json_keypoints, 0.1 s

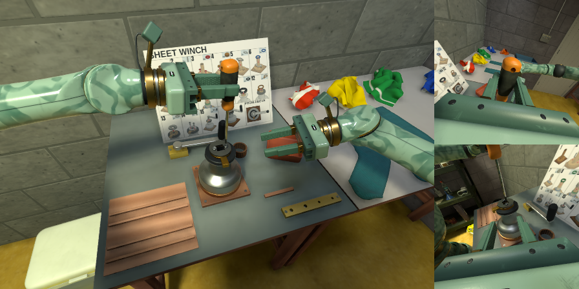R 540 -79 939, -11 96 -27, 99 11 0, 44. L 538 21 1094, 37 -92 -12, -93 -38 3, 32. Base. Head 6 46. Camera 180 8 1296, 69 7 -72, 10 -100 0
{"right": {"points": [553.1, -193.8, 971.6, 508.6, -82.6, 938.9, 572.2, -75.6, 938.6]}, "left": {"points": [492.7, 131.8, 1108.0, 513.3, 11.5, 1094.3, 561.8, 31.3, 1093.0]}, "base": [0.0, 0.0, 0.000], "head": [0.100, 0.797]}

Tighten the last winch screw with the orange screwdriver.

{"right": {"points": [553.1, -193.8, 971.6, 508.6, -82.6, 938.8, 572.2, -75.7, 938.5]}, "left": {"points": [492.6, 130.7, 1103.8, 517.6, 12.2, 1089.8, 557.0, 28.4, 1088.4]}, "head": [0.102, 0.797]}
